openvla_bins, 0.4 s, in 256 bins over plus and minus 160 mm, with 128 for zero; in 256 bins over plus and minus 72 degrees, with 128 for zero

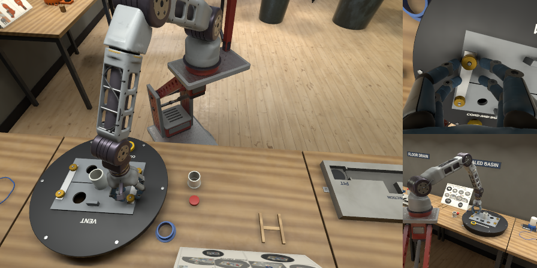R -251 205 798, -4 66 75, -98 12 -16, 33, tips 18 -24 147, 18 24 147, -18 24 147, -18 -24 147. Base. Camera 836, 3 -66 -75

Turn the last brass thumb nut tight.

120 134 122 131 68 60 66 128 128 128 128 128 128 128 128 128 128 128 128 128 128 128
